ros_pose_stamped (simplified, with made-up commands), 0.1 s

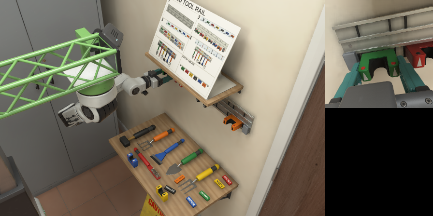R 824 260 400, 100 5 -5, 5 -100 0, 69. Base. Camera 54 -841 1375, 41 61 -68, 83 -56 0
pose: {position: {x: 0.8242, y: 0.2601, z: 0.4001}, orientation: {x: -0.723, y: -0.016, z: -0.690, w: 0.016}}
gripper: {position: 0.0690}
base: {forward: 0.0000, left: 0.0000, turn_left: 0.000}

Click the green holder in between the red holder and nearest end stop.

pose: {position: {x: 0.8282, y: 0.2588, z: 0.3987}, orientation: {x: -0.723, y: -0.016, z: -0.691, w: 0.017}}
gripper: {position: 0.0591}
